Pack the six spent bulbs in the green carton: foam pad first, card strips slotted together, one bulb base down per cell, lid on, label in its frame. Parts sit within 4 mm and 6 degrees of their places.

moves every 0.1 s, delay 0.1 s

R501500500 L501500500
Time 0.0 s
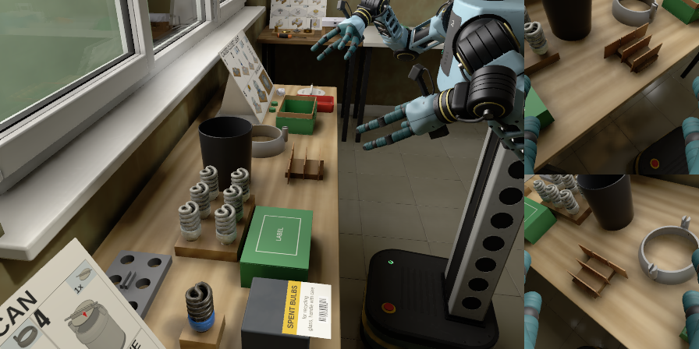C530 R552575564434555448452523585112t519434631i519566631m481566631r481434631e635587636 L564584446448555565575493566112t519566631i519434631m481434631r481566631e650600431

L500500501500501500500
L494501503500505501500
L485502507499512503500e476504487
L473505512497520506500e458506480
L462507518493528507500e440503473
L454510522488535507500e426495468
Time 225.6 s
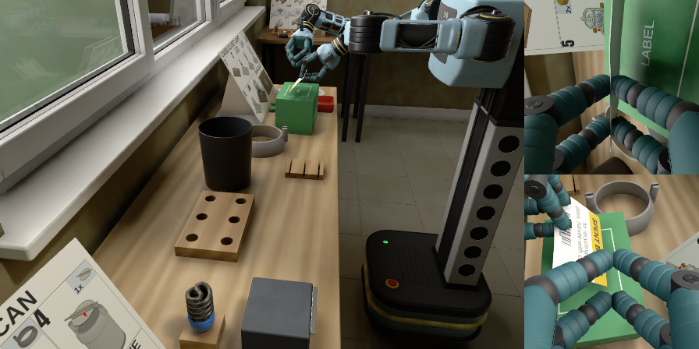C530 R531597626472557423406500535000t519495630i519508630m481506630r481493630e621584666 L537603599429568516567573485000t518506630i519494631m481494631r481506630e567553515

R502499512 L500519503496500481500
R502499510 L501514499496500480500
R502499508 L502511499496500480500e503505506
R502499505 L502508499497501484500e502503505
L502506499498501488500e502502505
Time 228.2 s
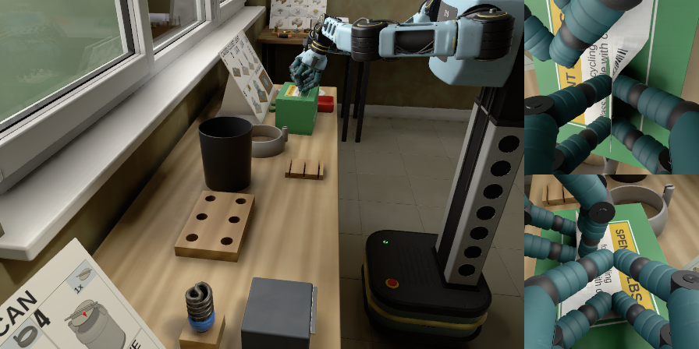C530 R534613618468545417407500535000t519495630i519508631m481506630r481493630e628594662 L537615602468595506592533480000t518506630i519494630m481494631r481506630e571558524

Lt500504500i500496500m500496500r500505500
Rr500503499 Lt500511501i500490500m500490500r500512500
Lt500513501m500490500r500514500
Lt500513501r500513500
Lt500509501r500509500
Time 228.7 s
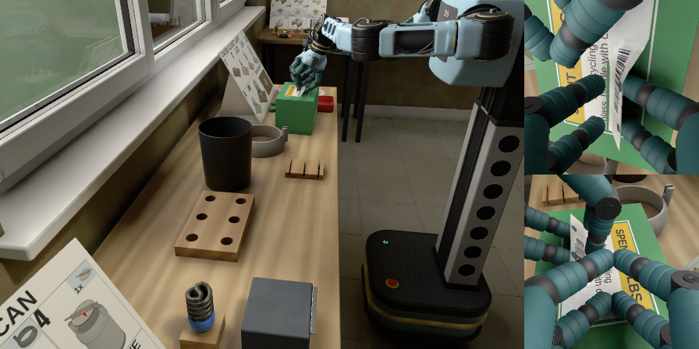C530 R534613618468545417406500535000t519495630i519508631m481506630r481493630e628594662 L537615602468595507592533480013t518515630i519486630m481485631r481515631e571558524

Lt500506500r500506500
Lt500499500i500503499m500504499r500497499
L502498499t500494499i500508498m500510498r500490498
L502497499t500490498i500513496m500514495r500484496
Lr500488497
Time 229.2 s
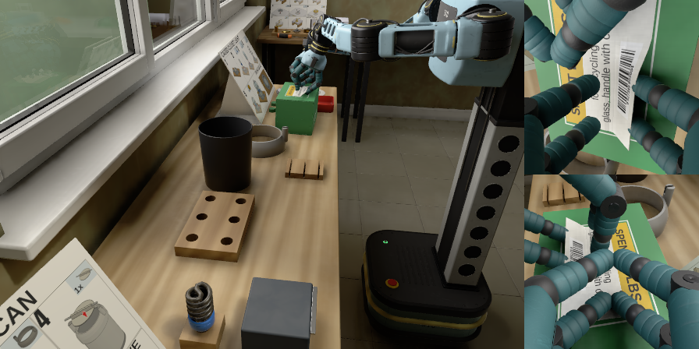C530 R534613618468545417406500535000t519495630i519508631m481506630r481493630e628594662 L537615602468594507592533480019t518520630i519485630m481485630r481519630e571558524

L501497499t500494499m500507498
Lt500498500i500501500m500501500r500498500
L501497499t500500501i500498502m500498502r500501501
Rm500498499r500503499 Lt500501501i500497502r500501501
Li500496502m500497502r500502501
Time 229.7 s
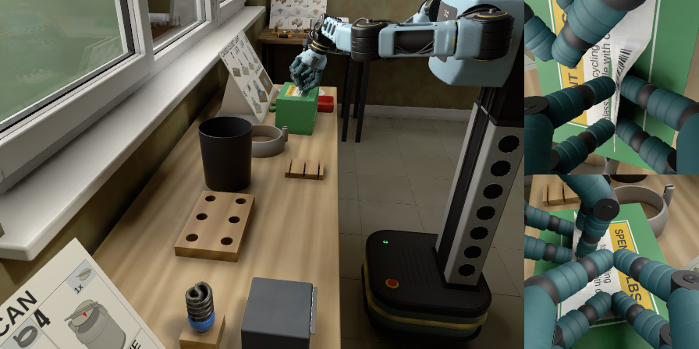C530 R534613618468545416406500535000t519495630i519508631m481506630r481493630e628594662 L537615602468595507592533480002t518512630i519494627m481495627r481510629e571558524

Li500497502m500497502
hold
hold
L501499499500500498500i500501499m500501499
L501499499499500495500t500501500i500500499m500500499r500501500
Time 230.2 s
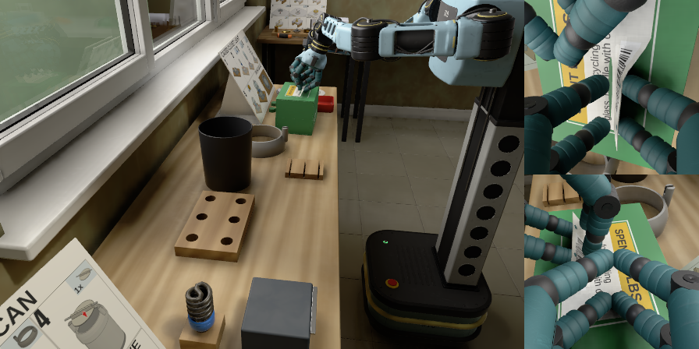C530 R534613618468545417406500535000t519495630i519508631m481506630r481493630e628594662 L537614602468595507592533480007t518513630i519490630m481491630r481512630e571558524

L500499499499500493500t500503500i500498499m500498499r500503500
L500499499499500493500t500506500i500495500m500495500r500505500
L500499499499500495500t500508500i500491501m500490501r500508500
L501499499t500508501i500491502m500490502r500508501
Lt500506501r500508501
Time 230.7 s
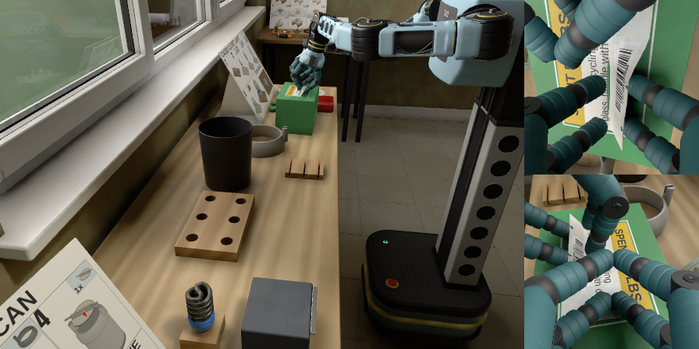C530 R534613618468545416406500535000t519495630i519508631m481506630r481493630e628594662 L536614602475597505595525480016t518519631i519487629m481488629r481516630e572558526

L502498499t500501500i500495501m500495501
Lt500498500r500505501
Lr500501500
Rr500502499 Lt500499500i500501500m500501500r500498500
Lt500496499i500506499m500506499r500492498
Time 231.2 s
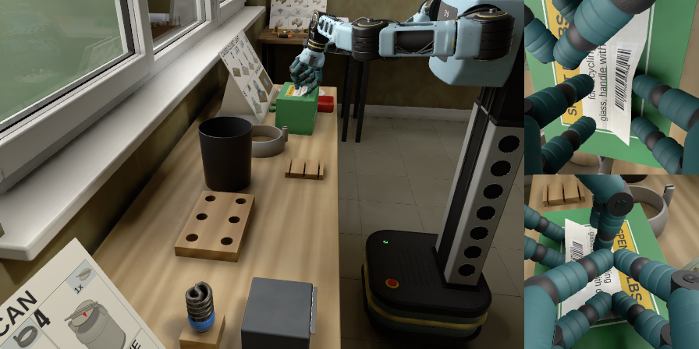C530 R534613618468545417406500535000t519495630i519508631m481506630r481493630e628594662 L537614602476597505595524480026t518522631i519479631m481480631r481524632e572558526

Lt500494498i500509497m500509497r500489497
L501498498t500495499i500507498m500507498
L507491496500500501500t500499499i500502499m500501499r500497499
L515483493501500503500t500504501i500494501m500494501r500505501
L526478486502501510500t500507501i500490502m500490502r500509502
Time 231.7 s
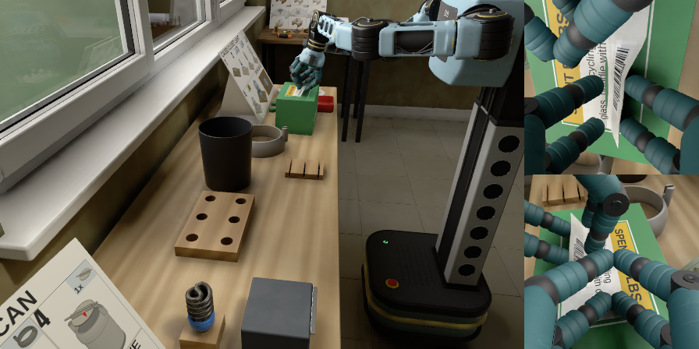C530 R534614618468545417406500535000t519495630i519508631m481506630r481493630e628594662 L538613602476597505595525480014t518517630i519486629m481486629r481514629e571557524

L535477478504501516500m500491502r500509502e487487466
Re499503499 L542477472505501521500i500494501e488484463
R501501498 L544479471505501522500e491482470
R500497493502500499500 L538483475504500519500e495487480
R498493487504500498500 L529486481503500514500
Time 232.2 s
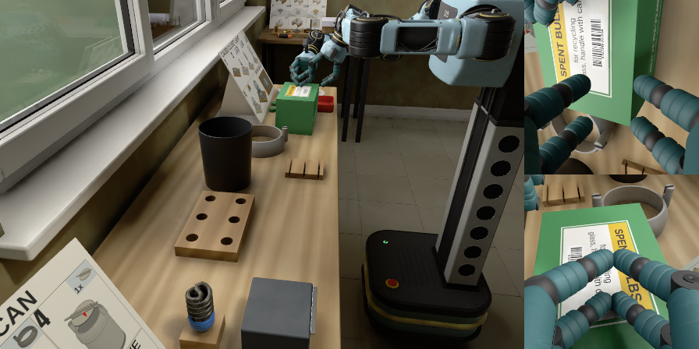C530 R534614618468545417407500535000t519495630i519508631m481506630r481493630e628594662 L550604594455589510587546481030t518523631i519477631m481477631r481523631e567553513

R497492478507500497500 L518491488502500508500
R496494472509500497500
R497498473509500497500
R498502478507500497500i500496498
R499505486
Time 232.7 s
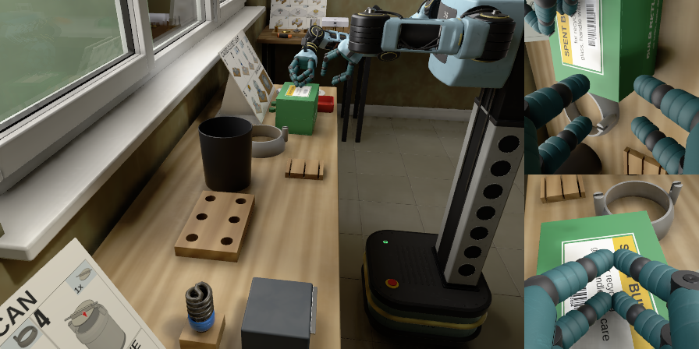C530 R533612610470554421406500535000t519495630i519508631m481506630r481493630e625593662 L557600590444582513580557482031t518523631i519477631m481477631r481524631e566550509

R500508491503500499500r500503499
R500506494
hold
hold
hold
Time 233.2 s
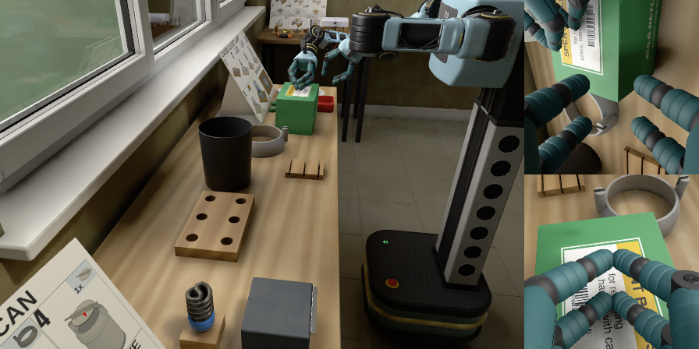C530 R532613607471558424406500535000t519495630i519508630m481507630r481494629e623593661 L558600590444582513580557482031t518523631i519477631m481477631r481524631e566550510

hold
hold
hold
L499500499
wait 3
R497504506498500500500
R494503516497500501500r500502499
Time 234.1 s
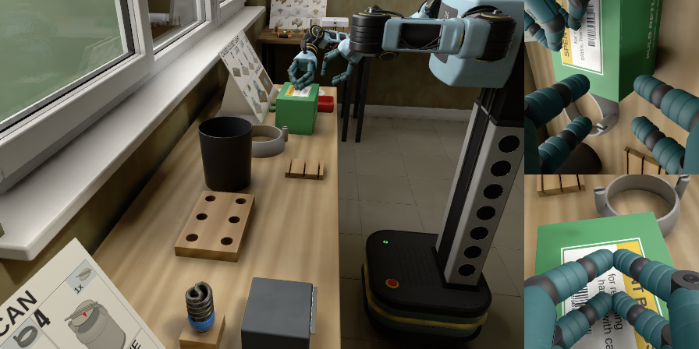C530 R532613607471558424406500535000t519495630i519508630m481506629r481494629e623593661 L558600590444582513580557482031t518523631i519477631m481477631r481524631e566550509

R491503525496500501500
R490502527496500501500i500497499r500503499
R490502512 L501500500
R491502493499500501500r500504499
R491502477
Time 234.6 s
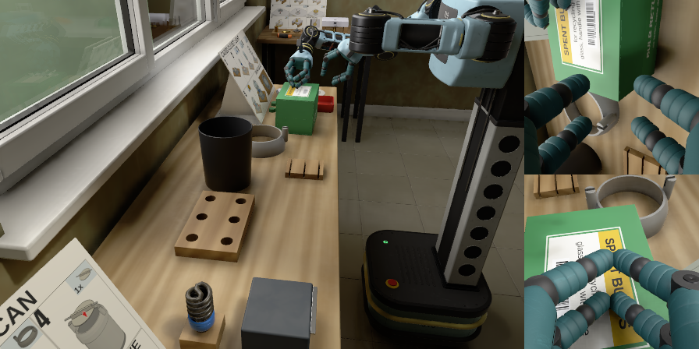C530 R529613614471553421406501535000t519495630i519508630m481505629r481491630e621592660 L557601590444582513580557482031t518523631i519477631m481477631r481524631e566550509

R492502468
R492502464
R495501466
R504501471
R515501477
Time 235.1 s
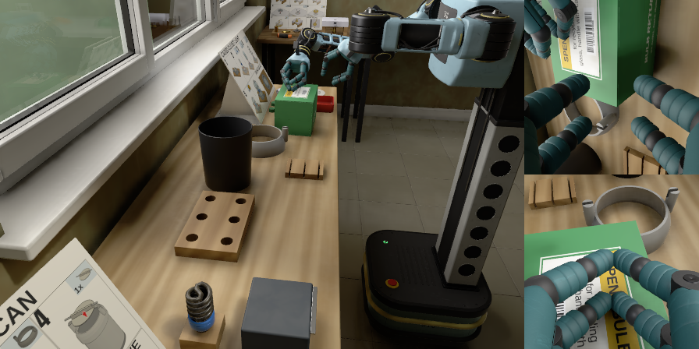C530 R525614603471554421406500535000t519495630i519508631m481506630r481493630e617593656 L557601589444582513580557482031t518523631i519477631m481477631r481524631e566550509

R525501483
R530501488
R529501499
R524502510
R518502520
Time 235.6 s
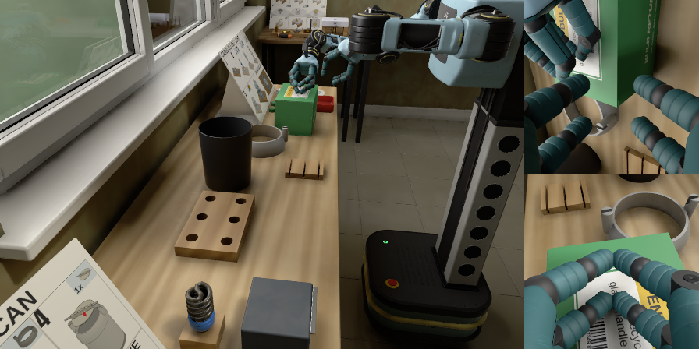C530 R535613597470553421407500536000t519495630i519508631m481507630r481494630e626595660 L558601589444582513580557482031t518523631i519477631m481477631r481524631e566550509

R513502526
R510502531
R509502532m500497499
R508502531
R507501527
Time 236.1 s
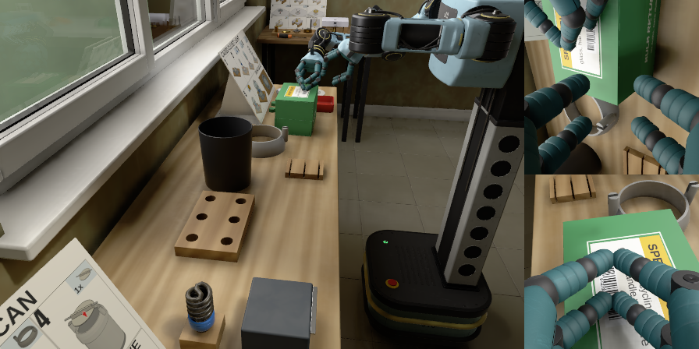C530 R539613609470553421406500535000t519495630i519508631m481507630r481493630e631593665 L558601589444582513580557482031t518523631i519477631m481477631r481524631e566550509

R505501519
hold
hold
hold
hold
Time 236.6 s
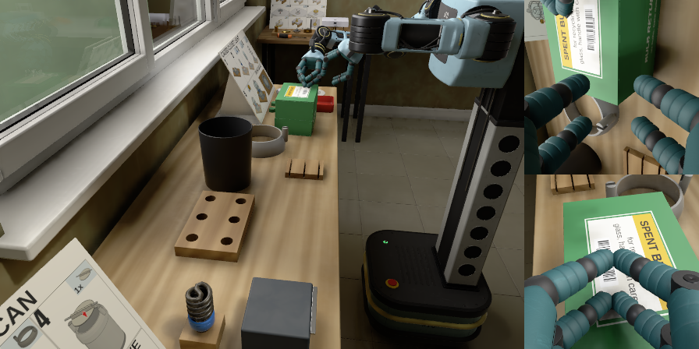C530 R540613615470553421406500535000t519495630i519508631m481506630r481493630e633592666 L558601589444582513580557482031t518523631i519477631m481477631r481524631e566550509

hold
R501489501t500501499
R501476504t500493501i500505500m500506501r500494501e497495502
R498464518501500500500t500477502i500521501m500522502r500478502
R496459533502500499500t500471501i500531501m500532501r500469501
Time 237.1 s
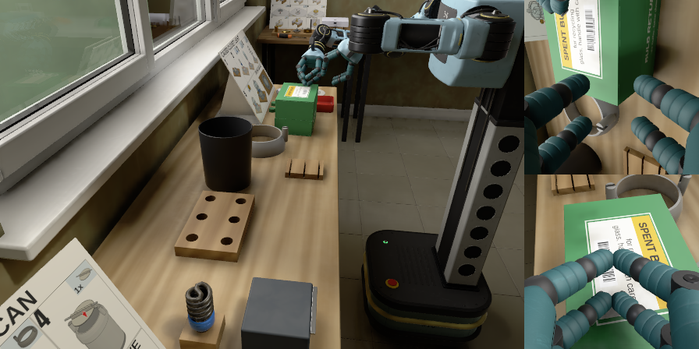C530 R540611615470553421406500535000t519493630i519508630m481507630r481493630e632591667 L557601590444582513580557482031t518523631i519477631m481477631r481524631e566550509

R494459546503500499500t500473499i500527500r500473500
R493461550503500499500t500484499
R494468544503500499500t500493499i500507499
R495475533
R498485519502500500500
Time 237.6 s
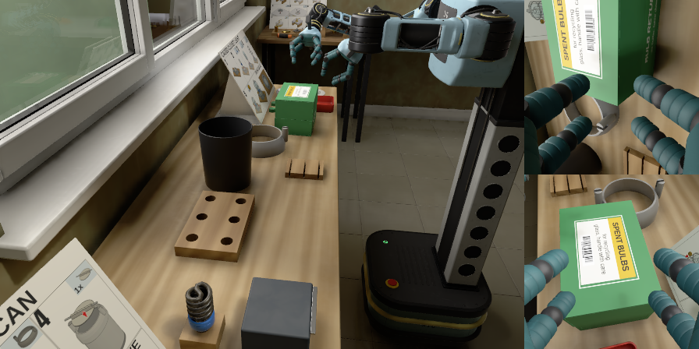C530 R538595632471556423406500535061t519461631i519539631m481538631r481462631e628583670 L557601590444582513580557482031t518523631i519477631m481477631r481524631e566550509

R500492509t500501500r500501500
Ri500499500m500499500
R501499500
hold
hold
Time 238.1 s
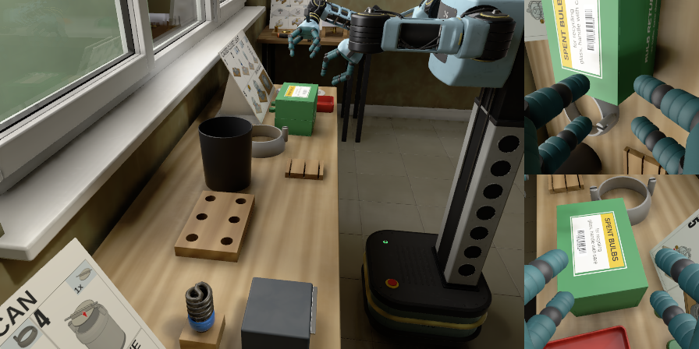C530 R537592638471557423406500535061t519461631i519539631m481539631r481462631e626581671 L557601590444582513580557482031t518523631i519477631m481477631r481524631e566550509

hold
hold
hold
hold
hold
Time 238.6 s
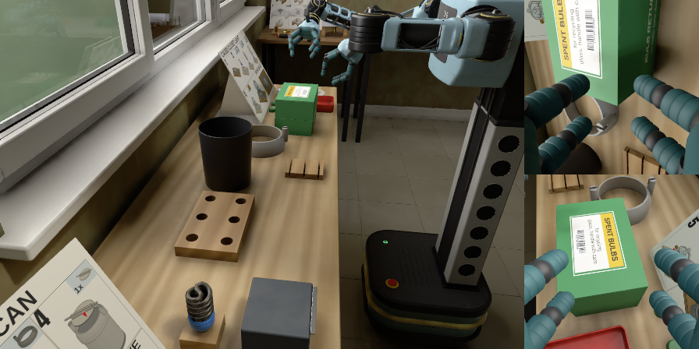C530 R537592638471558424406500535061t519461631i519539631m481538631r481462631e626581671 L557601590444582513580557482031t518523631i519477631m481477631r481524631e566550509

hold
hold
hold
hold
hold
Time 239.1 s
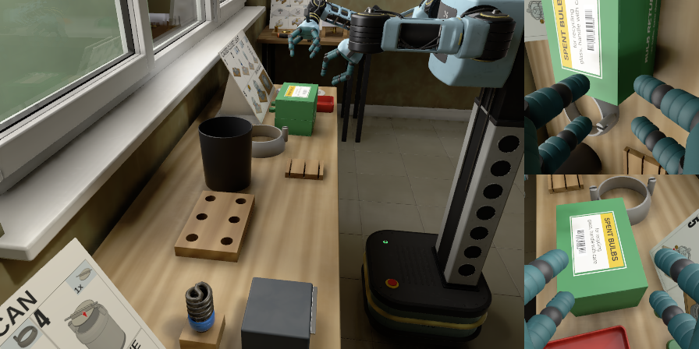C530 R537592638471558424406500535061t519461631i519539631m481538631r481462631e626581671 L557601590444582513580557482031t518523631i519477631m481477631r481524631e566550509

done
